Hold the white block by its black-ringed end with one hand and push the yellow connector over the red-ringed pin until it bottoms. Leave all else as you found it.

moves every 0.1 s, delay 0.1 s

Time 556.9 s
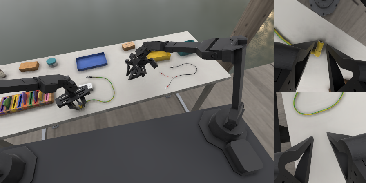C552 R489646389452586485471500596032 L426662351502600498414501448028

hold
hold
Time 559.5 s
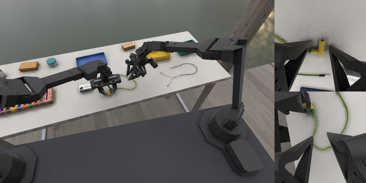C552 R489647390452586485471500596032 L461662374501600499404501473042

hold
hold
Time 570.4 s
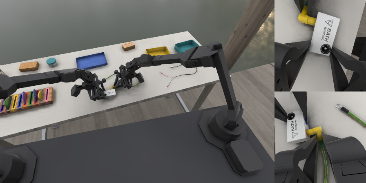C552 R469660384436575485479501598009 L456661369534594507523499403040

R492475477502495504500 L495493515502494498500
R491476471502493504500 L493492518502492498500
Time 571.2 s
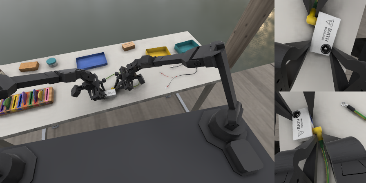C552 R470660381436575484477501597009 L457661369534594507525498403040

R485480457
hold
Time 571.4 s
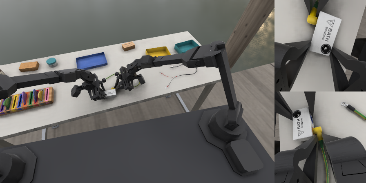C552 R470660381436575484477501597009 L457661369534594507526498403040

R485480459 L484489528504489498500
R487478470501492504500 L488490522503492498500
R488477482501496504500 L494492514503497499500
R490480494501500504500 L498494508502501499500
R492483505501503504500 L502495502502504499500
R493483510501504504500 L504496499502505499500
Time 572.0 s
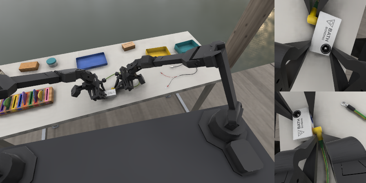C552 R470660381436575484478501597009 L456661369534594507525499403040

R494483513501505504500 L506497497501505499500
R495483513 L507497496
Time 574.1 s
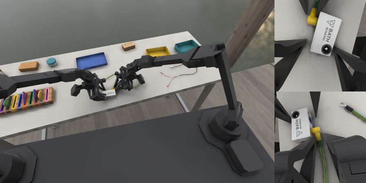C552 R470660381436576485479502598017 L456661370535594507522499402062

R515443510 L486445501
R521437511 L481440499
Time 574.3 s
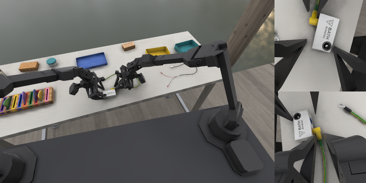C552 R471657382436575485480502598017 L455658370535594507522499402062

R528433512 L475436497
R532433512 L472437496504500498500
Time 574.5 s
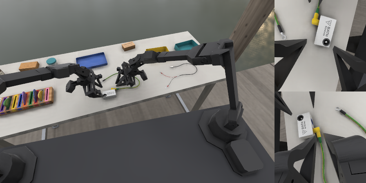C552 R474652383436575485480502598017 L452652369535593508521500402062

R529440511503501503500 L475444495
R523451508 L480454496
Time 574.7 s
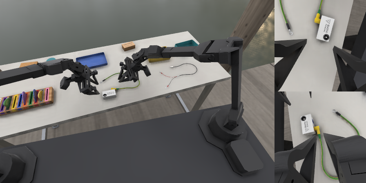C552 R478644385436575485480501598017 L448645369535593508522500402062

R515463505 L488466497
R508472502502500503500
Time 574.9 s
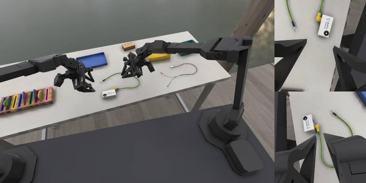C552 R483639386436575486480501598017 L445639368535593508522500402062

hold
hold
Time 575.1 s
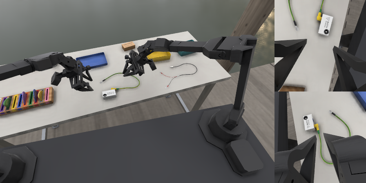C552 R484637387436575486480501598017 L444638367535593508521500402062

hold
hold
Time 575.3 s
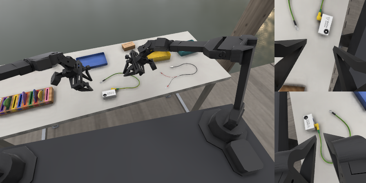C552 R484637387436575486480502598017 L444638367535593508521500402062

hold
hold
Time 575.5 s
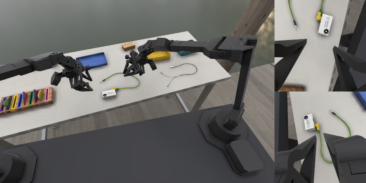C552 R484637387436575486480502598017 L444638367535593508521500402062

hold
hold
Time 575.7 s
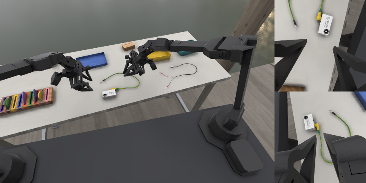C552 R484637387436575486480502598017 L444638367535593508521500402062

hold
hold
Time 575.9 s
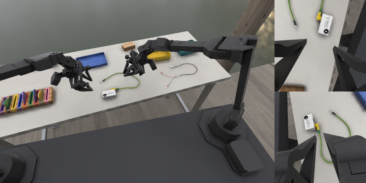C552 R484637387436575486480502598017 L444638367535593508521500402062

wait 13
L499482501
done
